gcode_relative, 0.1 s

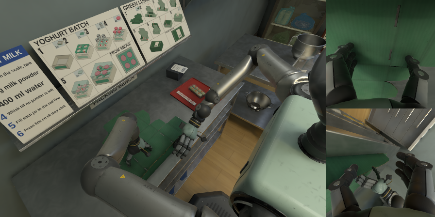R 397 -25 104, 4 83 -56, -55 49 68, 91, tips 0 -64 143, 23 44 146, 0 44 146, -23 44 147. L 566 93 18, 0 -1 -100, 6 100 -1, 120, tips 0 70 145, 23 -68 147, 0 -68 147, -23 -67 147. Base. Camera 174 314 886, 44 -49 -76, -77 -63 -4

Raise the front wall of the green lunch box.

T1 G91 G1 X-5.6 Y-3.7 Z-1.7 A0.1 B4.6 C-3.2 S80.4
T1 M100 (thumb) 0.0 4.7 0.7
T2 G91 G1 X0.0 Y0.0 Z0.0 A0.0 B0.0 C0.0 S104.8
